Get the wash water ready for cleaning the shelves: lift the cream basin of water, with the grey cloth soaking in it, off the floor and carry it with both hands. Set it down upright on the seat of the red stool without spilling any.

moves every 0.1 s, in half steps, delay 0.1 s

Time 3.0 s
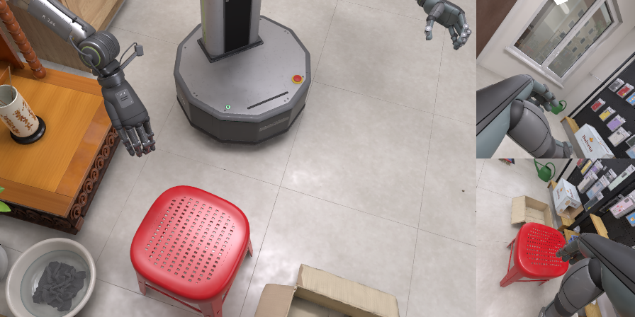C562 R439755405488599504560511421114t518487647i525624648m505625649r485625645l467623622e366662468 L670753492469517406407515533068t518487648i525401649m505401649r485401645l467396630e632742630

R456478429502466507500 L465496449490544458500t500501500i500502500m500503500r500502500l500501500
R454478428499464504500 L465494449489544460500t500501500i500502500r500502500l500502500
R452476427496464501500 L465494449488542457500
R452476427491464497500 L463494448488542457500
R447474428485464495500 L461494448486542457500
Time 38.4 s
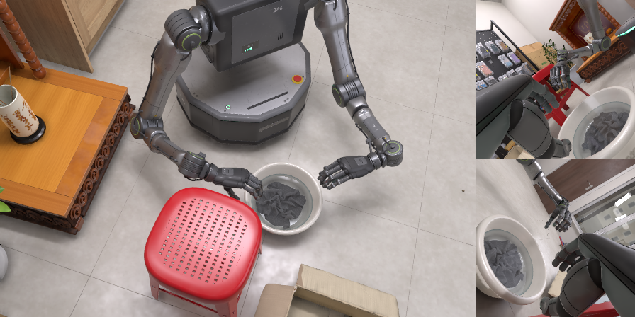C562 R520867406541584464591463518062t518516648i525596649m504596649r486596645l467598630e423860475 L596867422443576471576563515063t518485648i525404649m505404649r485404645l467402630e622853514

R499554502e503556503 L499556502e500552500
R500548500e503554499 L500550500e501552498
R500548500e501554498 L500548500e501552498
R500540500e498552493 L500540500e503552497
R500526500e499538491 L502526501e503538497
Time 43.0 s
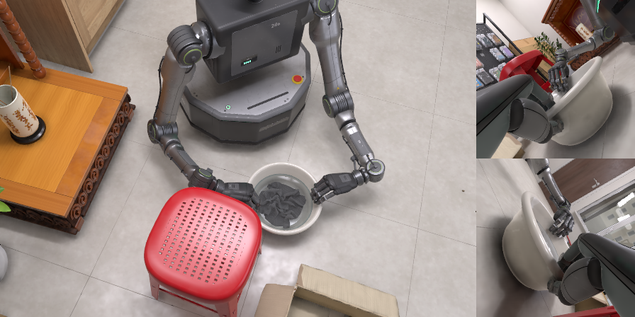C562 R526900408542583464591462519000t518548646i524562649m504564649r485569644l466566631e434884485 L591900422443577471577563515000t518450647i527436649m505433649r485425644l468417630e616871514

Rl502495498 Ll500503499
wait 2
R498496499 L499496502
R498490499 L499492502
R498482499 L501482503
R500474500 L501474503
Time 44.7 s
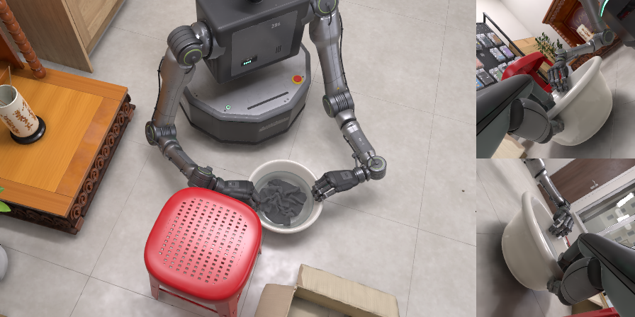C562 R526895408543583465590462519000t519547646i525561649m504563649r485569645l466563629e433882482 L591895422443577472577562515000t519451647i527436649m505434649r485427644l468420629e616871514

hold
R498486499 L503478499
R498480499 L503472499
R498468499 L503460499
R499456497 L504448499
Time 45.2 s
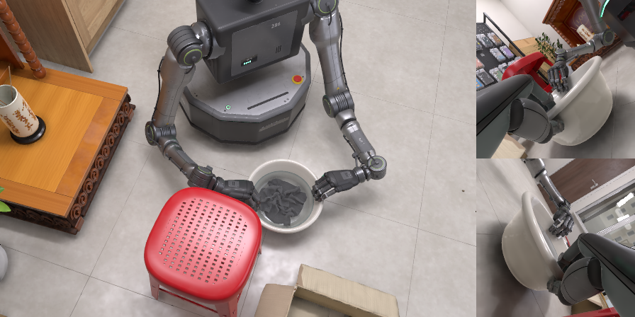C562 R526894408543583465590462519000t519547646i525561649m504563649r485569645l466563629e433882482 L591894422443577472577562515000t519451647i527436649m505434649r485427644l468420629e616871514

R499442497 L504434499
R501428498t502533484r501493497l503499500 L504422499
R500414500 L504408499
R500400500 L504394499
R500386500 L504378501
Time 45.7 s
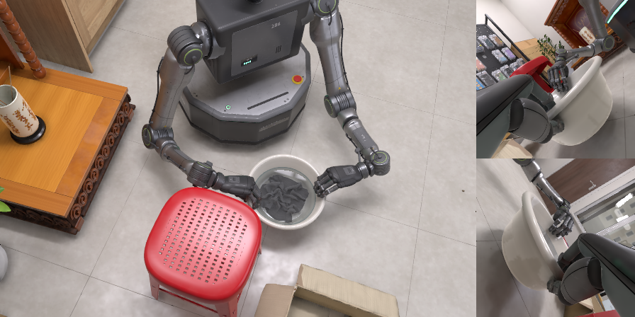C562 R526882408543583465590462519000t519547646i525561649m504563649r486569645l467564630e430880476 L591882422443577472577562515000t519451647i527436649m505434649r485427644l468420629e617870514

R497374501 L503368503
R497368501 L502360505
R497364503 L502356505
R497362503 L500354506
R495360502499502504500 L497354508497498503500
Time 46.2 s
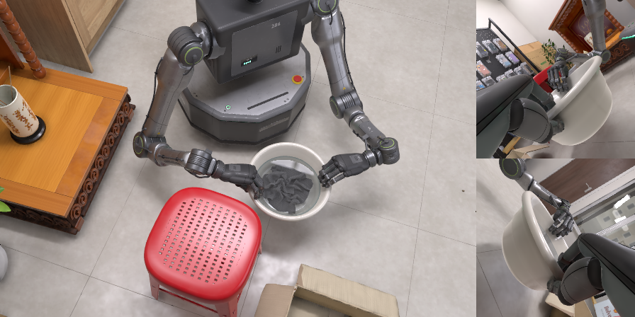C562 R526858408543583465590462519000t519547646i525562649m504564649r486569645l467564630e425871460 L591859422443578472577562515000t519451647i527436649m505434649r485427644l468420629e622866510

R492360499499500504500 L495354507497496503500
R490362498 L494354506
R485362495499500502500 L487354506499496504500
R482364491499500502500 L484356503
R475364487499500504500 L477356500497496503500
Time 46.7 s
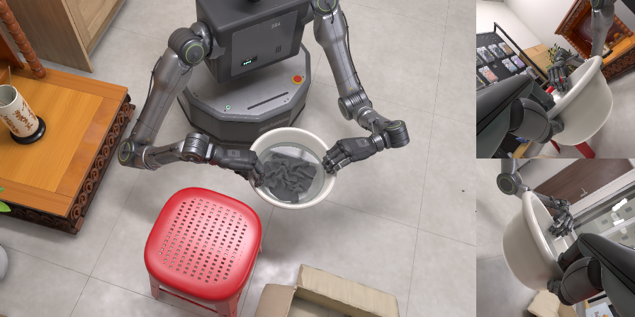C562 R525832407543583466590462521000t519547646i525561649m504563649r486569644l467564630e418851439 L589832423444577471577562517000t519451647i527436649m505434649r485427644l468420629e628858503

R469366480501498504500 L472358494497496503500
R461370473 L464362487497494503500
R453374464499498502500 L456368480
R446382455 L447376470497494501500
R439390446499500504500t502532485i498477488l503498499 L440384461t505463480i496523489m500510495r501506498l501501500
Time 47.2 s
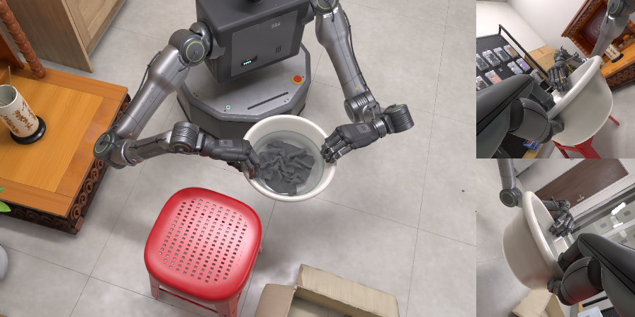C562 R518807402545583467589462524000t519548646i525562649m504563649r486569644l467564630e406822427 L582808419445577469576562519000t519451647i527436649m505434649r485427644l468420629e630846492

R429402436499500504500 L430396451497494503500
R424412428499500504500 L425406443
R418426421499500502500 L421420435497496503500
R415438416 L417430430497496503500
R412450413501502504500 L415442424
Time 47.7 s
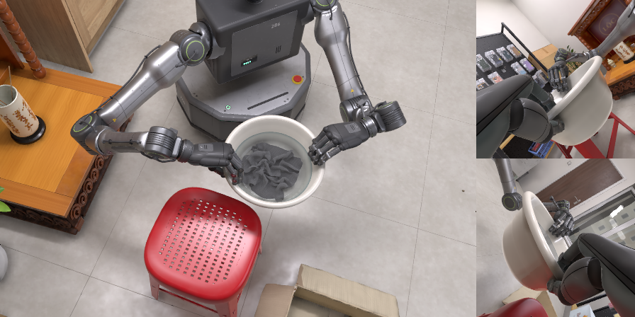C562 R504791388546583468588462526000t518547646i524561649m504563649r486568644l467564630e395799428 L568791407446578468576562521000t519451647i527437649m505434649r486427644l469420629e621832477

R411458410499502504500 L414452420497496503500
R409466410 L415460418i496521490r500505498l499500500
R410474408499502504500 L413468417
R412484409 L415476416
R415490412 L419484418
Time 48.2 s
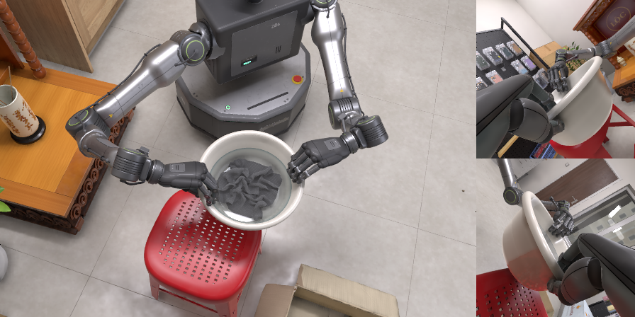C562 R486786369546583469588461528000t518547646i524561649m504563649r486568644l467564630e393792429 L550786389446578468575562522000t519451647i528437649m505434649r486427644l468420630e605820467

R421496418 L425490424
R427502425 L431494431
R436506435t502532485r500493497l502499499 L441496438
R444508444 L447500447
R452510451 L457502455
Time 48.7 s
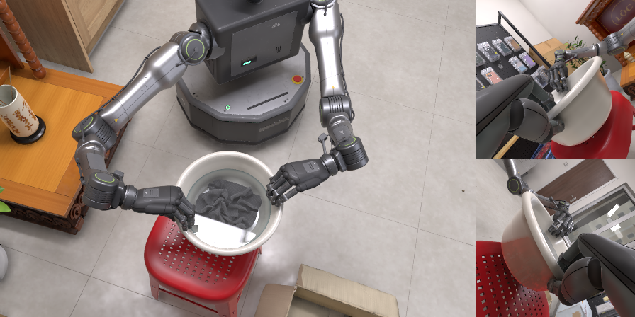C562 R472788352546583470588461528000t518547646i524561649m504563649r485568644l467564629e398793424 L535788373446577468575562522000t519451647i528437649m505434649r486427644l468420630e594809461

R457510459 L462504463
R465512466 L468504469
R472514473i499478489l501500500 L475506474
R478516479 L483508481497498501500
R482516485 L487510489
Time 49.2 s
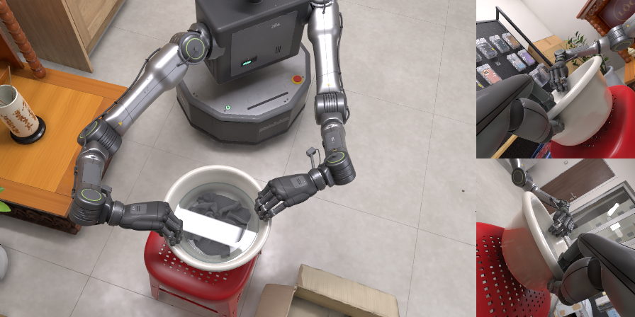C562 R464794344546583469588461528000t518547646i524561649m504563649r485568644l467564629e402795421 L527794364446577467575562522000t519451647i528437649m505434649r486427644l468420630e588802459

R486518491 L491510495
R491516495 L496508499
R494514498 L499506502
R496510499 L501502503
R497506501 L502498505
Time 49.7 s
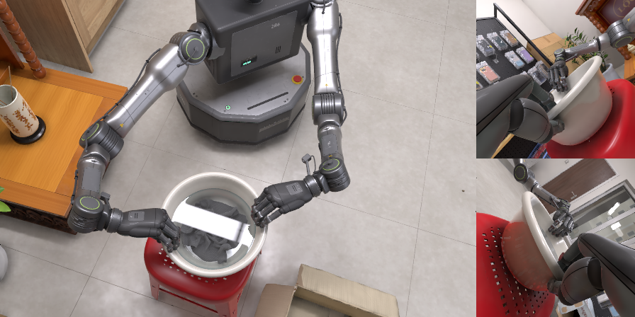C562 R462799342546583469588461528000t518547646i524561649m504563649r485568644l467564629e403797421 L525800362446578467575562523000t519451647i528437649m505434649r486427644l468420630e586803459

R497508501 L503500503
Rt502531486i499477489r501492496l500499500 L503500503
hold
hold
R501498503500500500500 L503492503500500500500
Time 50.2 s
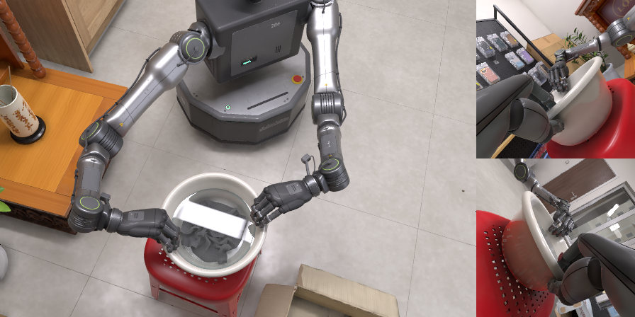C562 R462800342547582468588461528000t518547646i525561649m504563649r485568644l467564629e403798422 L525800362446577466575562522000t519450647i528436649m505434649r486427645l468419630e586804460

Ri497478490r501493497l500498500
hold
hold
Rt501520492i498487494m501493496r500496498 L499500502t502477490i497513494m500507497r500503499
Rt500504499i499498499m500499500r500499500l500501500 Lt500496498i499502499m500501499r500501500l500501500
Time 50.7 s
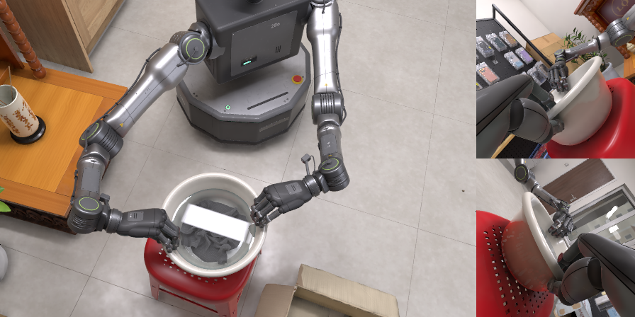C562 R462800342548582468587460529000t518547647i526561649m504563649r486568644l466563630e403798421 L525800362447578466576561522000t519451647i528436649m505434649r486427644l468419630e586804460

Rt499500500i500501500m500501500r500501500 Lt500501500i500499500m500499500r500499500l500499500
R500500500t500500499i500501500r500501500l500502500
Rt500500499m500501500r500501500 Lt501500500m500499500r500499500l500498500
Ri500501500m500501500r500501500l500502500 L502498501t500501500i500500499r500499500l500498500
Rt500496500i500504499m500504499r500504500l500503500 Lt500504500i501496500m500496500r500496500l500495500
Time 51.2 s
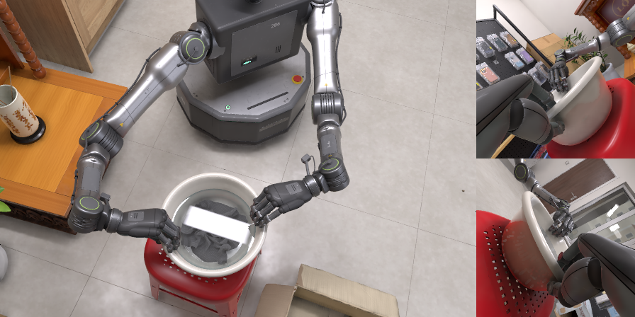C562 R462800342547582468588461529001t518545646i526563650m504565649r485570644l466565630e403798421 L525800362447577466575562522003t519453647i528434650m505431649r486425645l468417630e586804460

R501498503t500490501i500515501m500510500r500507500l500513500 Lt499509500i500491499m500492500r500492500l499493500
Rt500488501i499515499m500513499r500512500l501513500 Lt499512500i498487499m500488500r500490500l499490500
Rt500487501i499513499m500512500r500512500l500517500 Lt499512501i498489500m500489500r500489500l499490500
Rt500488501i499509499m500510500r500512500l501512500 Lt500512500i498490500m500490500r499489500l500492500
Rt500490501i500508501m500508501r500509500l500510500 Lt500510500i499492500m500492500r499491500l501494501
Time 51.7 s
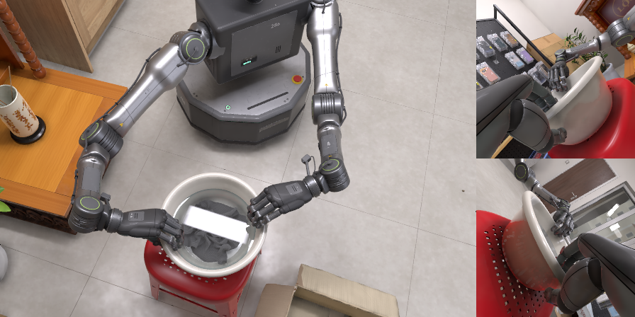C562 R462800342547582468588461528032t518531647i525580649m504580649r485584644l467583630e403798422 L525800362446577466575562522030t518467648i527420649m505418649r486412645l467404630e586804460

Rr500505500 Li499495500m500496500r500495500
Rt500499500r500501500l500502500 Lm500499500r500499500l500497500
Rr500498500 Lm500501500r500502500l499500499
Rr500497500
R499494502t500499500i500502500m500502500r500499500l500502500 L501496504t500504500i500497500m500497500r500499500l499498500
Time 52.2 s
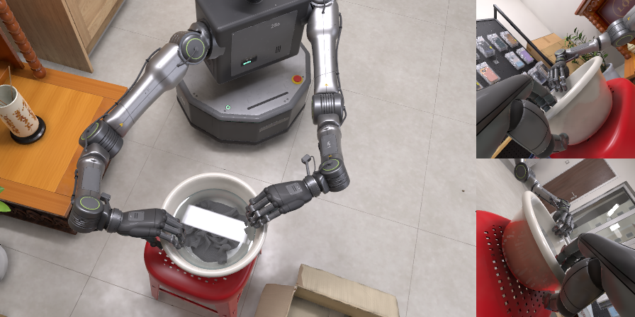C562 R462800342547582468588461528044t518524648i525586650m504586649r485589644l467590630e403798422 L525800362446577466575562522044t518475648i525413649m505413649r485407645l468400630e586804460

R496490501501502503500t500495500i500506500m500506500r500504500l500505500 L504492506499500502500t500507500i500493500m500494500r500494500l500494500
R491480501502504505500t500492500i500509500m500509500r500508500l501507500 L510482508t500510500i500490500m500491500r500491500l501495500
R484462503t500490500i500510500m500510500r500511500l501509500 L517462512t500511500i500489500m500490500r500490500l501495499
R480444508t500489500i500510500m500510500r500511500l500511500 L525442520t500511500i500489500m500489500r500490500l500493498
R476424515t500490500i500509500m500509500r500509500l500509500 L532422529t500508500m500492500r500493500l499492497
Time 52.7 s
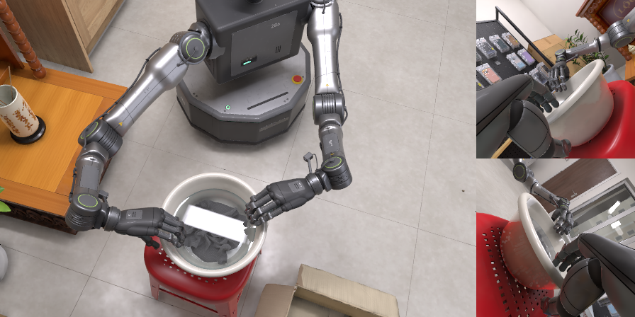C562 R460797342545584468589463526064t517515648i525597650m504597649r485598644l468600630e403796421 L527797363446577466575563522068t518487648i525401649m505402649r485396645l468392629e587804460

R475412523l500505500 L535412538t500505500r500497500l499495498
R473408533l500502500 L537410550r500501500
R476410542 L539412557l500501500
R477416551 L541418564502500501500r500502500l500502501
R480422556 L539424567r500502500l500502501
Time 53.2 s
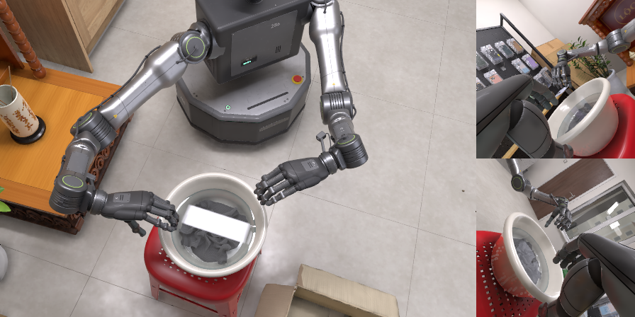C562 R455780347544584468589463526080t517507648i526604650m504604649r485605644l467607630e399786423 L534779372446577465575563522080t518493648i525396649m505396649r485393645l467386627e593802460

R482432557 L536436566l500502501
R486446550 L530448558l500503501
R490462539 L521464542
R494476528 L513476528l500502501
L507488515l500502501
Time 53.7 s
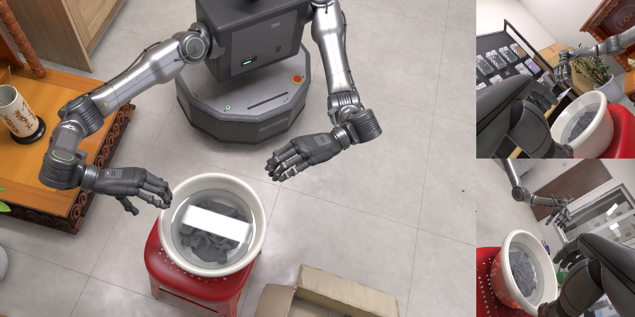C562 R452768357544584468589463526080t517507648i526604650m504604649r485605644l467607630e392777430 L541768383446577465575563522080t518493648i525396649m505396649r485394645l467390628e600803460

hold
Ll500502501
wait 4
R501496504
hold
hold
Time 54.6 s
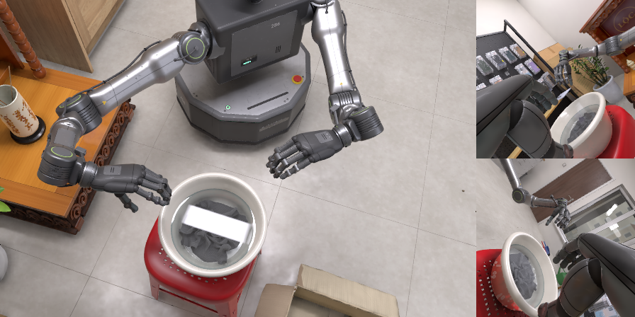C562 R451767359544584468589463526080t517507648i526604650m504604649r485605644l467607630e390776431 L541767385446577466575563522080t518493648i525396649m505396649r485394645l467393630e601803461

R501498503
hold
hold
hold
hold
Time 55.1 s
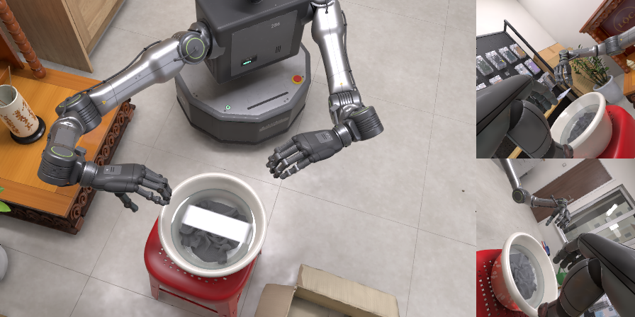C562 R451767359544584468589463526080t517507648i526604650m504604649r485605644l467607630e390776432 L541767385446577466575563522080t518493648i525396649m505396649r485394645l467393630e601803461

hold
hold
hold
hold
hold
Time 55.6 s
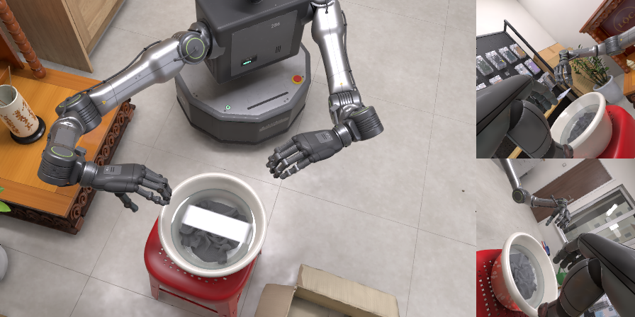C562 R451767359544584468589463526080t517507648i526604650m504604649r485605644l467607630e390776432 L541767385446577466575563522080t518493648i525396649m505396649r485394645l467393630e601803461

done
